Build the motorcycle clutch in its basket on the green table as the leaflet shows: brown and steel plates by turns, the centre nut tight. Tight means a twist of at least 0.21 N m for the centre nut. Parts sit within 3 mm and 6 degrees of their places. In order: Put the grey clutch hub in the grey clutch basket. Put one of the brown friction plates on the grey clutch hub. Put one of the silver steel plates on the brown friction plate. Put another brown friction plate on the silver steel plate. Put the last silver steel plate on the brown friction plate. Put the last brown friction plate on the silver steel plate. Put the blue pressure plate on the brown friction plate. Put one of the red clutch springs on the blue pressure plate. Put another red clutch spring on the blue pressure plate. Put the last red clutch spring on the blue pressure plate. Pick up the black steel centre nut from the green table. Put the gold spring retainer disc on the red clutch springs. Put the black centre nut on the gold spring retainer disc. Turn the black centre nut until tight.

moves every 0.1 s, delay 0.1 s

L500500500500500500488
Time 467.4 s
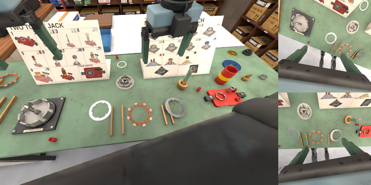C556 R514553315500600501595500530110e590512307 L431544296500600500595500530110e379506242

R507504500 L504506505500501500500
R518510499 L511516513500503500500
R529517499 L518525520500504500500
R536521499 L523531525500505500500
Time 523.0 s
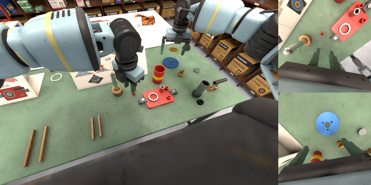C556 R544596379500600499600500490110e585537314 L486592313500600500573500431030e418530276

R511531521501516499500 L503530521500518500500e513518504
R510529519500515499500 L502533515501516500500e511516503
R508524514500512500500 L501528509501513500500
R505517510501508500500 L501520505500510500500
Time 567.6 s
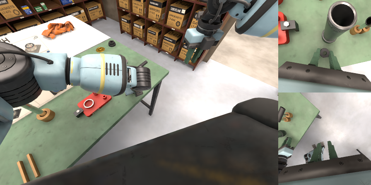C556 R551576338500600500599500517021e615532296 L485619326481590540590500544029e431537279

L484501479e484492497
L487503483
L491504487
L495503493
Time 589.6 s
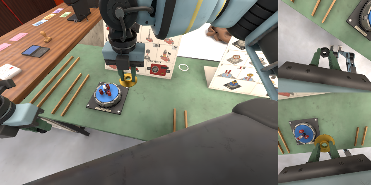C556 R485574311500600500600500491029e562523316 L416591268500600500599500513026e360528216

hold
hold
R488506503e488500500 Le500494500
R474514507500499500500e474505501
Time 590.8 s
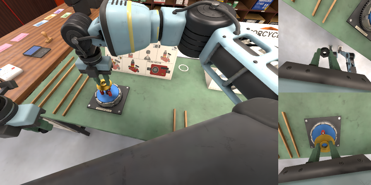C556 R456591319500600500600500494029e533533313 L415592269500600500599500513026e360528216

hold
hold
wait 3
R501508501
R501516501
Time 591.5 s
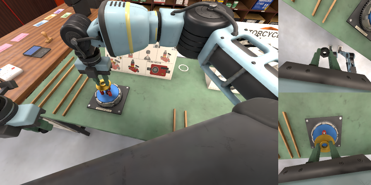C556 R455591319500600500600500494029e532533312 L415592269500600500599500513026e360528216

R501516501
R500512500
R500511500
R500510499
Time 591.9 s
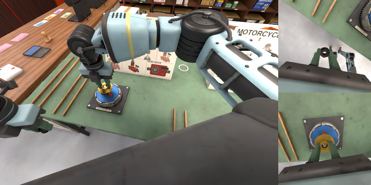C556 R456598319500600500600500494029e532537313 L415592269500600500599500513026e360528216

hold
R500501500
hold
hold
R500500500500499500510
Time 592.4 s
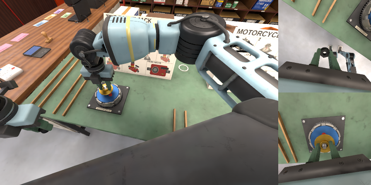C556 R456600319500600500600500494029e532538313 L415592269500600500599500513026e360528216

R500500500500499500509
R500500500500500500500
hold
R500497500 L501500501500499500500
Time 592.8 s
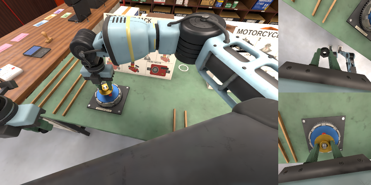C556 R456600319500600500600500495038e532538313 L415592269500600500599500513026e360528216

R500484500 L507500508500494500500
R504472500500499500500 L514500517500489500500
R520472500500495500500 L519499523500486500500
R538479500500491500500 L522499527501483500500
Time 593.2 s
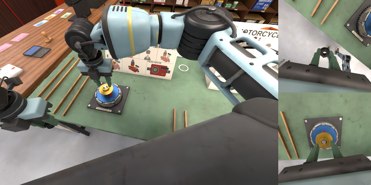C556 R459591319500600500600500498038e536533314 L421592275500600500596500528026e363526225

R549491500500490500500 L523499528501481500500
R553503499499489500500 L523500528500481500500
R554510498499489499500e553501504 L523500528500482500500
R554512498499489499500 L523499528501482500500
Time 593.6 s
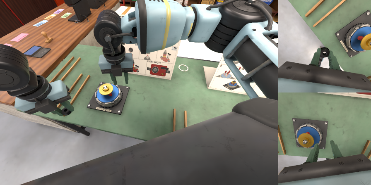C556 R482590319500600500599500514038e559532317 L430592288500600499584500554026e371524241

R553513498499489500500 L523499528501481500500
R553515498499490500500 L523500528500481500500e523496527
R552513499500490499500 L522500528501482500500e525496526
R550511499500490499500 L522499528501482500500e525497524
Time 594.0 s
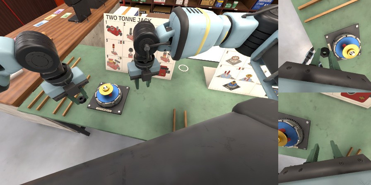C556 R502596318499600500596501528038e576535316 L439592299500600500568501574026e379523250

R540508499500492500500 L522499528501482499500
R528506499499494500500 L522500528500482500500
R514503500 L522500527500482500500
R505501500 L521500526501483500500
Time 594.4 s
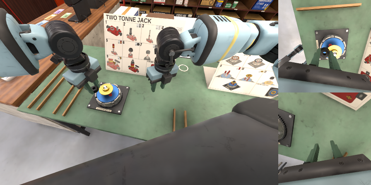C556 R518599318499600499592501539038e593537311 L449592311500600499544501590026e390523261

L517500521501486500500
L512499515501490500500
L506499508501495500500
hold
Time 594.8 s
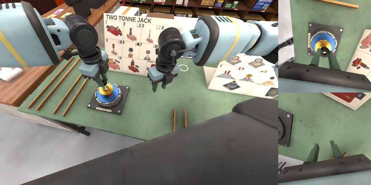C556 R518599318500600499592501539038e594538310 L456592320500600500526500597026e401524268

hold
hold
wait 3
L501503496500500499500
L501506492e497498498
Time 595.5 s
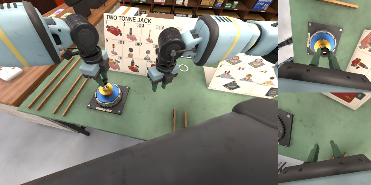C556 R518599318500600499592500539038e595538310 L456592320500600500526500596026e401524268

L500508494
L500507498
L500507499
L500506500
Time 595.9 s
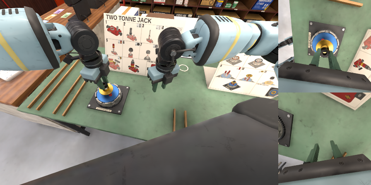C556 R518599318500600499592500539038e595537310 L456595317501600500526500597026e399524267

hold
hold
L500501499
hold
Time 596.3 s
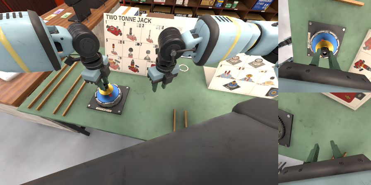C556 R518599318500600499592500539038e595537310 L456596317501600500526500597026e400525268

L500501499499503500500
L500501499499522500500
L500501499500542500500
L500501499500551500500e498505500
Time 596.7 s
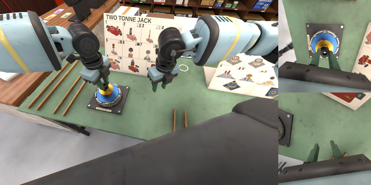C556 R518599318500600499592500539038e595537310 L456596317501600500548499588026e399526268

L500501499499552500500
L500501499499552500500
L500501499500553500500e498506500
L501501499500553500500
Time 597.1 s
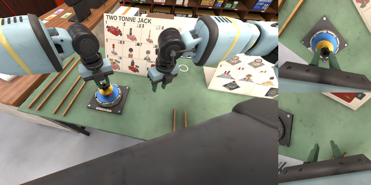C556 R518599318500600499592500539038e594538310 L456596317501600500596499528026e398529268

L501501499500552500500e502503502
L501501499500552500500
L501501499500553501500
L501501499500553501500e502504502
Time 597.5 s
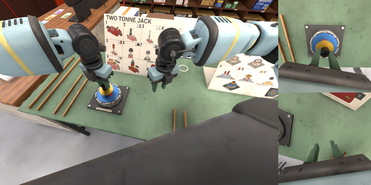C556 R518600318500600499592500539038e595538310 L456597318501600500581499442026e398532268

L501501499500553500500
L501501499500552500500
L501501499500552501500e501502501
L501502499500553500500
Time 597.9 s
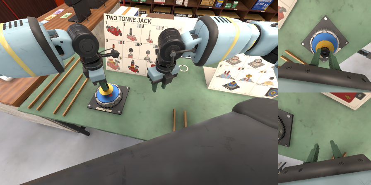C556 R518599318500600499592500539038e595538310 L456597318501600500525500403026e397533268

L502502499500553500500
L501502499500552500500e501503501
L501502498500553500500
L501502498500553500500e501502501
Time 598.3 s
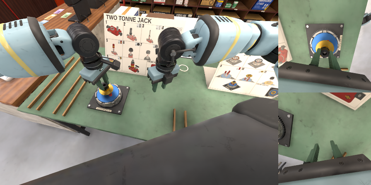C556 R518599318500600499592500539038e595538310 L456597318501600500448500415026e398534268

L501502498500553500500
L501502498500553500500
L501502498500552500500e501502501
L501502498500552500500
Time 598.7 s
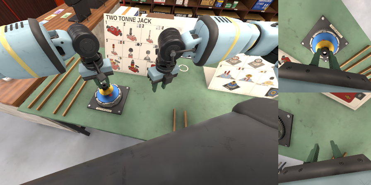C556 R518599318500600499592501539038e594538310 L456597318501600500402501478026e397536268

L501502498500553500500
L501502498500553500500e501502501
L501502498500549500500
L501502498500530500500
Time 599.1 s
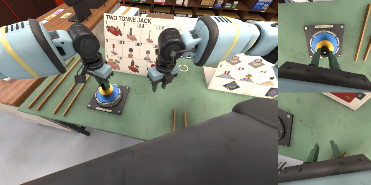C556 R518599318500600499592500539038e594538310 L456597318501600500416501554026e397536268

L500502498500511500500
hold
hold
L501502498500500500512
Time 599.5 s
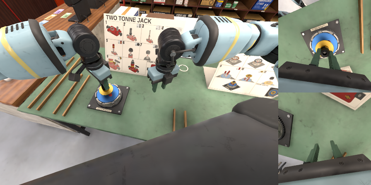C556 R518599318500600499592501539038e594538310 L456597318501600500427501569026e397537268

hold
hold
hold
L499500500500496500500
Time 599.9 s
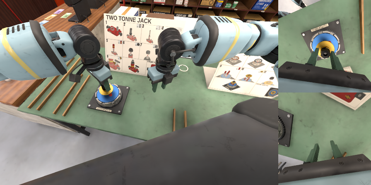C556 R518599318500600499592500539038e594538310 L456597317501600500427501569038e397537268

L499500500500477500500
L500500500500457500500e500498500
L500500500500449500500
L500499501500448500500e502495501
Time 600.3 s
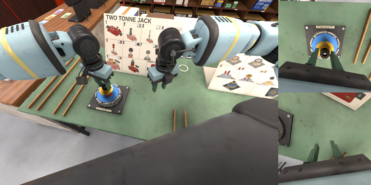C556 R518599318500600499592500539038e595537310 L456597317501600500405501531038e397536268

L500499501500447500500
L501500500500447500500
L500501499500448500500e500498500
L500500500500448500500
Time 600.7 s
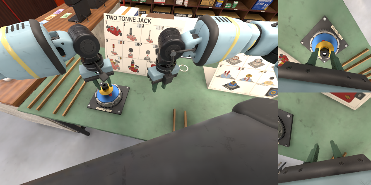C556 R518599318500600499592500539038e594538310 L456597317501600500412501453038e397536268

L500499500500447500500e502495501
L500500500500447500500
L500500500500447500500
L500500500500447500500e502496501
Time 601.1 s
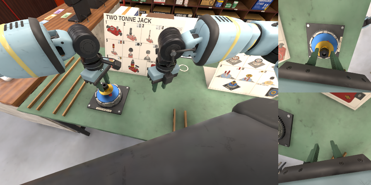C556 R518599318500600499592500539038e594538310 L456597317501600500483500401038e397534268

L500499501500448500500
L500500500500448500500e501495500
L500501500500447500500
L500500500500447500500
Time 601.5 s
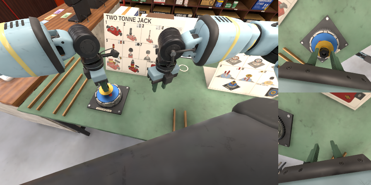C556 R518599318500600499592501539038e594538310 L456597317501600500550500414038e398533268

L500500500500448500500e501495500
L500500500500448500500
L500499500500447500500
L500500500500447499500e501495500
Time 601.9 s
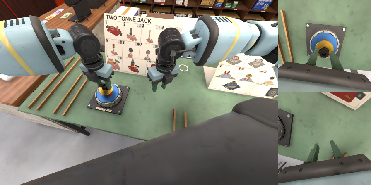C556 R518599318500600499592500539038e594538310 L456597317500600500599500487038e398531268

L500500500500448499500
L500500500500448500500
L500500500500447500500e501494500
L500500500500447500500
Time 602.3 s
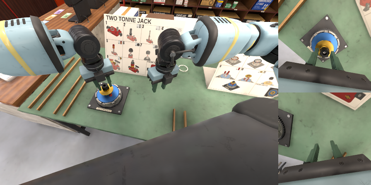C556 R518600318500600499592500539038e594538310 L456598317501600500584499554038e399530268

L500500500500448500500
Re501500500 L500500500500451500500e501494500
L500500500500470500500
L500500500500490500500
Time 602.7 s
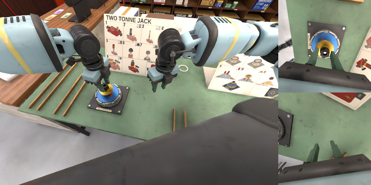C556 R518600318500600499592501539038e594538310 L456597318501600500526500597038e399527268

hold
hold
L500500500500500500477
hold
hold
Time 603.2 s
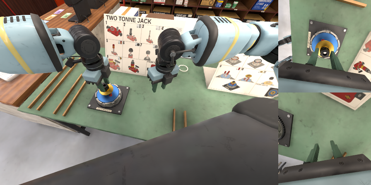C556 R518600318500600499592500539038e594538310 L456598318501600500522500598032e399527268

hold
L500501499500504500500
L500501499500523500500
L500501499500543500500
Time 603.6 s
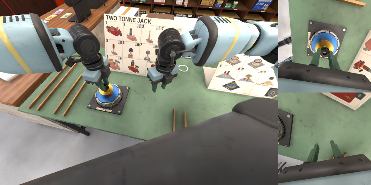C556 R518600318500600499592500539038e594538310 L456597318501600500529500596026e399527268

L500501499500551500500e499505501
L500501499500553500500
L500501500500553500500e500504501
L500501500500553500500
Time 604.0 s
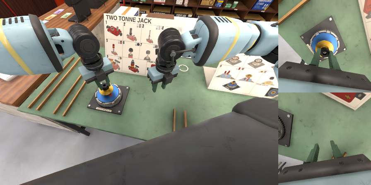C556 R518599318500600499592500539038e594538310 L456597317501600500587499549026e399529268

L500501500500553500500
L501501500500553500500e499505500
L501501500500553500500
L501501500500553500500e499504500
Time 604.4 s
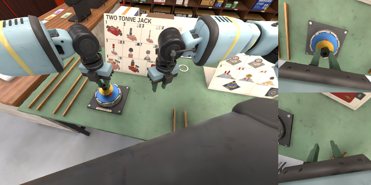C556 R518599318500600499592500539038e595538310 L456597317501600500596499471026e398531268

Re500497500 L501501500500553500500
L501501499500553500500
L501501499500553500500
L502501499500553500500e501503501
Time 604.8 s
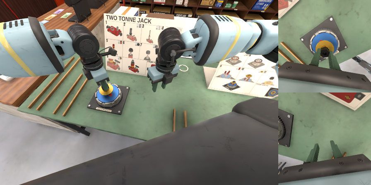C556 R518599318500600499592500539038e595537310 L456597318501600500545499411026e398532268

L502501499500553500500
L502501499500553500500
L502501499500553500500e501503501
L502501498500553500500
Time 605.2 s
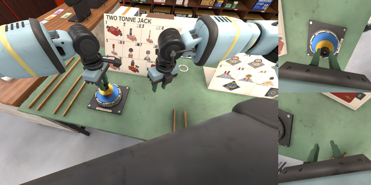C556 R518599318500600499592500539038e594537310 L456597318501600500467500406026e398534268

L502501498500553500500
L502501498500554500500e501502501
L502501498500554500500
L501501498500553500500
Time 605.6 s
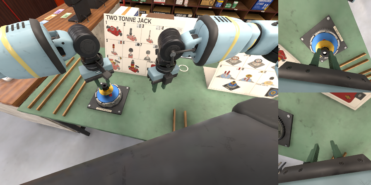C556 R518599318500600499592500539038e594537310 L456597318501600500409501459026e398535268

L501501498500553500500e498502499
L501501497500553500500
L501501497500553500500
L501501498499549500500e499501499
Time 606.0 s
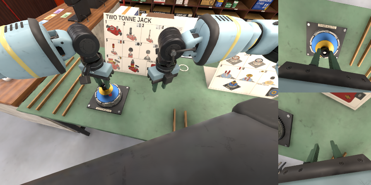C557 R518599318500600499592501539038e594537310 L456597318501600500407500538026e397536268

L501501498499531500500
hold
hold
hold
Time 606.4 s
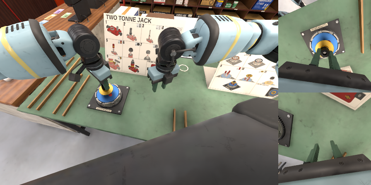C556 R518599318500600499592501539038e594537310 L456597318501600500428500569026e397536268

L500501498500500500512
hold
hold
hold
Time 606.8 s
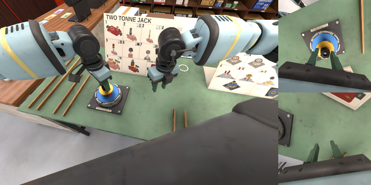C556 R518599318500600499592500539038e594537310 L456597317501600500428500569038e397536268

L500500500499488500500
L500500500500467500500
L500500500500452500500e499497499
L500500500500448500500
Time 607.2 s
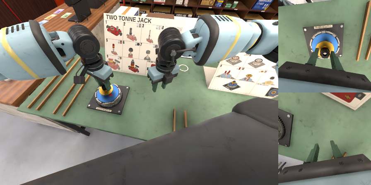C556 R518599318500600499592500539038e594537310 L456597317501600500409501542038e397537268

L501499500500447500500
L501500500500447500500e502497501
L500500500500448500500
L500500500500448500500e501495500
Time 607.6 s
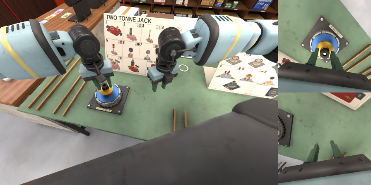C556 R518599318500600499592500539038e594537310 L456597317501600500407501463038e397536268

L499501500500447500500
L500500500500447500500
L500500500500448500500e499497499
L500499500500448500500
